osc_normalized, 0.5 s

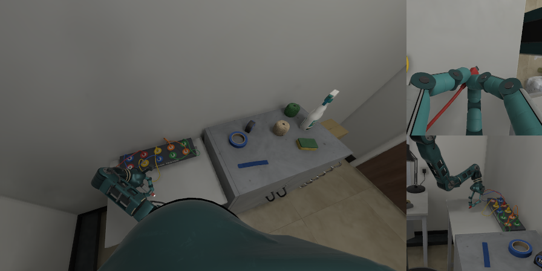R 370 189 73, -34 -36 -87, -91 34 22, 4, tips 0 -14 151, -2 -1 146, -12 7 151. Base. Camera 103 -17 811, 59 -14 -79, -23 -97 0

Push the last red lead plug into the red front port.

[0.132, 0.076, 0.146, 0.361, -0.443, 0.113, 1.00, 0.000, 0.000, 0.000, 0.000, 0.000, 0.000, 0.000, 0.000, 0.000, 0.000, 0.000, 0.000]
